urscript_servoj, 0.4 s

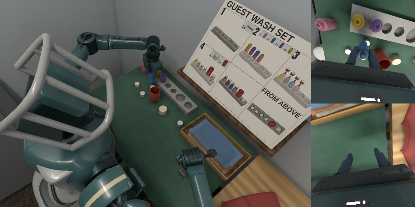R joints 112 78 -108 140 -93 84 -119, 328 -274 122, 17 0 -99, 0 -100 0, 64. L joints 91 41 -90 81 91 -91 40, 538 243 101, -1 0 -100, 0 -100 0, 30. Torso joints 279. Base. Camera 41 -383 939, 38 45 -81, 79 -61 4
servoj([1.9607, 1.3576, -1.8879, 2.4362, -1.6159, 1.4669, -2.0688]) # right
rq_move(106) # right
servoj([1.5832, 0.7225, -1.5766, 1.4176, 1.5798, -1.5813, 0.6906]) # left
rq_move(184) # left
set_torso([0.279])
set_base([0.000, 0.000, 0.0000])

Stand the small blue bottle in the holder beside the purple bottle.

servoj([1.9571, 1.3582, -1.8909, 2.4367, -1.6210, 1.4631, -2.0686]) # right
servoj([1.5834, 0.5838, -1.5834, 1.3063, 1.5817, -1.5723, 0.7178]) # left
rq_move(195) # left
set_torso([0.281])
